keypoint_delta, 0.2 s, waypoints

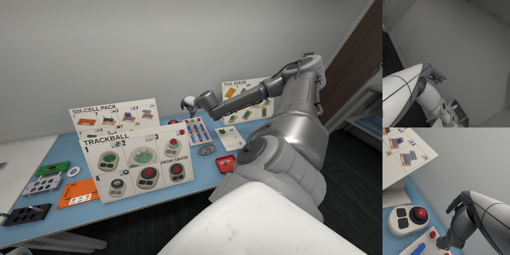R -28 481 643, -12 95 28, -64 -29 71, 43, tips 12 10 134, 16 91 135, 7 47 80, -11 44 71. L -580 124 -99, -94 9 33, 34 0 94, 104, tips 9 10 133, 25 -112 135, 6 -113 135, -11 -113 131. Base. Head -46 43. Camera 637, 0 69 72, 100 0 0

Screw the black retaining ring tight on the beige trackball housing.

R509497497495498507500499500t500500500i501501500m500501499r500500499 L500500500500500500500500500t500500500 B500500500 E501500
